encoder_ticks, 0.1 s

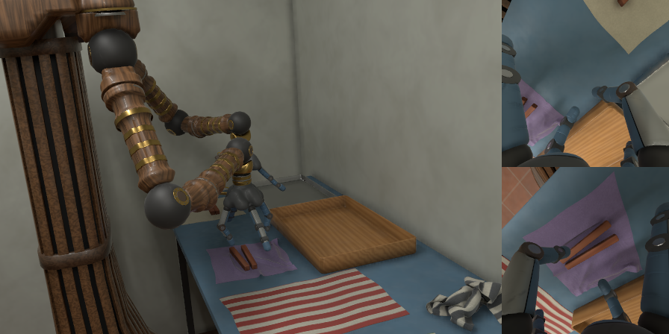R joints 81 41 -123 126 34 -99 45, 412 -181 86, 0 0 -100, 98 19 0, 84, tips 0 -52 179, 145 0 159, 0 52 179, -146 0 157. L joints 54 46 -107 119 44 -99 -22, 480 99 119, 0 0 -100, 0 100 0, 42, tips 0 31 179, 146 0 157, 0 -30 178, -144 0 159. Torso joints 513. Base. Camera 98 -1669 725, 22 94 -26, 97 -25 -8
2972,2515,647,3485,2432,923,2557,84,0,-52,179,145,0,159,0,52,179,-146,0,157,2665,2566,833,3399,2546,923,1792,42,0,31,179,146,0,157,0,-30,178,-144,0,159,513,0,0,2048

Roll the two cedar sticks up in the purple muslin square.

3000,2490,602,3477,2393,930,2633,83,0,-51,179,146,0,157,0,51,179,-145,0,158,2665,2566,833,3398,2546,923,1792,42,0,31,179,147,0,157,0,-30,178,-146,0,158,513,0,0,2048
